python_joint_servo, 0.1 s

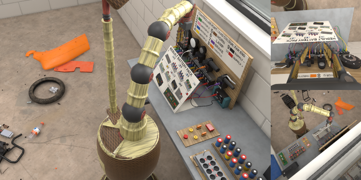R joints -39 21 16 64 0 78 39, 554 420 390, 1 0 -100, 1 100 0, 63. Torso joints 221. Base. Camera -311 -859 1483, 26 64 -72, 93 -37 1
arm.servo_j([-0.677, 0.372, 0.280, 1.118, -0.004, 1.362, 0.687])
arm.gripper.move(0.063)
torso.move(0.221)
base.move(0.000, 0.000, 0.000)

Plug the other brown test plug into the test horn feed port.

arm.servo_j([-0.680, 0.359, 0.280, 1.129, -0.002, 1.376, 0.691])
arm.gripper.move(0.070)
